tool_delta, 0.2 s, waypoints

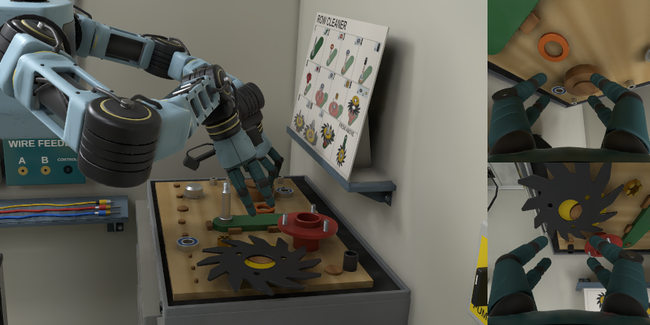R 35 386 1026, 42 91 8, -19 0 98, 56, tips 18 -36 131, 19 36 131, -19 36 131, -19 -36 131. L 52 465 1388, 18 90 39, -90 -1 44, 59, tips 19 37 131, 19 -38 131, -19 -37 131, -19 38 131. Base. Camera 563, 1 30 95, 100 -4 0

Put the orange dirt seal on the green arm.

R500500500500500500501t500500500i500500500m500500500r500500500 L514477510492499480501t500499500i500500500m500501500r500500500 B500500500
